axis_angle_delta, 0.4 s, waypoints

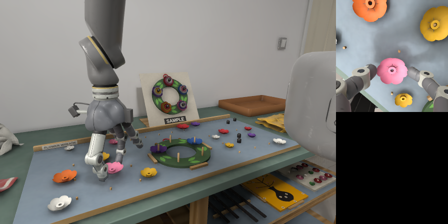R 539 190 59, 0 0 -100, 62 -79 0, 54, tips 0 -40 176, 30 119 162, 0 38 178, -30 118 163. Base. Camera 79 352 327, 77 -58 -27, -60 -80 0

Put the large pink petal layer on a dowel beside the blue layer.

position: -1.8 -7.2 3.9; rotation: -0.01 0.03 -1.00 14.3; gripper: 4.0; thumb: 0.0 0.3 -0.1; index: 0.0 -0.4 0.3; middle: 0.0 -0.4 -0.1; ring: 0.0 -0.7 0.5
base: 0.0 0.0 0.0
